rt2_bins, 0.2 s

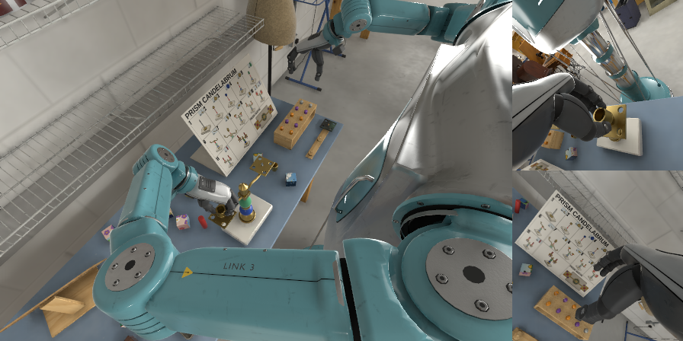R 401 -340 361, 0 0 -100, 100 0 0, 72, tips 15 3 124, 24 90 125, 6 90 125. L 395 153 252, 0 -1 -100, 83 56 0, 19, tips 14 -29 124, 24 -64 125, 6 -63 126. Base. Camera 145 347 875, 31 -46 -83, -85 -52 -3

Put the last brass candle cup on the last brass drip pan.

0 128 128 128 128 128 128 63 128 128 128 128 128 128 128 128 128 128 128 128 129 128 45 242 128 128 128 128 128 128 128 128 128 128 128 128
